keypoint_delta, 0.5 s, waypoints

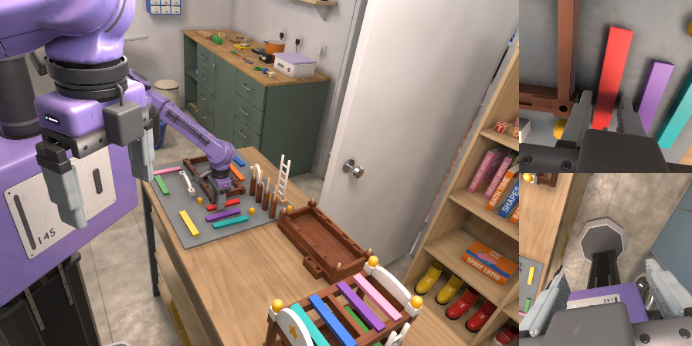R -151 249 324, 0 100 0, -43 0 -90, 94. L -74 763 969, 0 100 0, 48 0 -88, 33. Base. Camera 793, 5 54 84, 100 -10 0

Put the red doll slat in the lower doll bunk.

R500500500 L498506500493501518513501482 B500500500
